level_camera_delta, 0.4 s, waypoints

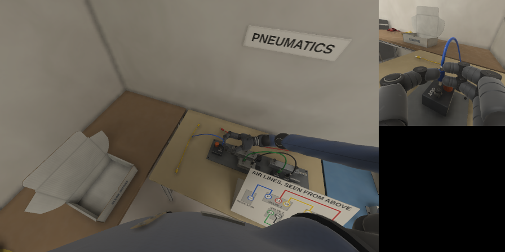R 208 805 471, -99 14 1, 0 -7 100, 4, tips 0 -15 159, 15 11 160, -15 12 161. Base. Camera 923, 0 80 60, 100 1 0

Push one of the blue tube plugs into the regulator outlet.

R499512499498500500496t500513492i500491495m500487493 B500500500
